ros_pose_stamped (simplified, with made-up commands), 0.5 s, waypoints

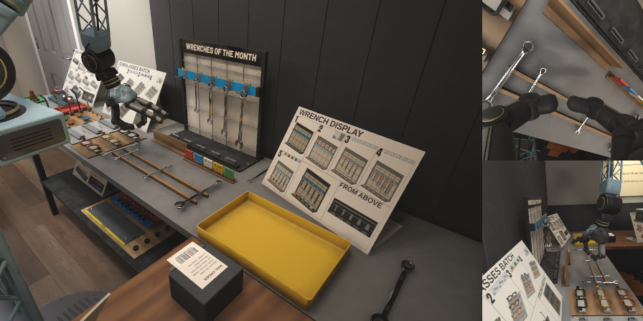R 537 97 974, 21 -26 -94, 41 -86 32, 12, tips 0 -19 158, 30 125 157, 0 16 160, -30 124 157. Camera -171 -827 1437, 75 46 -48, 53 -84 3
pose: {position: {x: 0.5365, y: 0.0968, z: 0.9736}, orientation: {x: 0.960, y: 0.223, z: 0.074, w: 0.150}}
gripper: {position: 0.0115}
thumb: {thumb_x: 0.0000, thumb_y: -0.0186, thumb_z: 0.1580}
index: {index_x: 0.0303, index_y: 0.1246, index_z: 0.1568}
middle: {middle_x: 0.0000, middle_y: 0.0162, middle_z: 0.1603}
ring: {ring_x: -0.0303, ring_y: 0.1245, ring_z: 0.1568}

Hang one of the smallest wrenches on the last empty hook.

pose: {position: {x: 0.5040, y: 0.1194, z: 0.9181}, orientation: {x: 0.998, y: -0.049, z: -0.002, w: 0.043}}
gripper: {position: 0.0117}
thumb: {thumb_x: 0.0000, thumb_y: -0.0182, thumb_z: 0.1581}
index: {index_x: 0.0303, index_y: 0.1244, index_z: 0.1570}
middle: {middle_x: 0.0000, middle_y: 0.0156, middle_z: 0.1602}
ring: {ring_x: -0.0303, ring_y: 0.1238, ring_z: 0.1576}
